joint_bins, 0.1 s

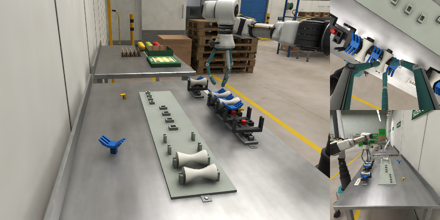R joints 103 97 -82 124 -82 104 -41, 320 -404 134, 0 0 -100, -37 -93 0, 36, tips 0 -24 199, 22 12 200, -21 12 200. Torso joints 291. Base. Camera 1128 384 438, -52 -77 -37, -84 55 2

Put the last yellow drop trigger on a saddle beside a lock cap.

128 129 128 127 128 128 127 53 128 128 128 128 128 128 128 128 128 128 128 125 130
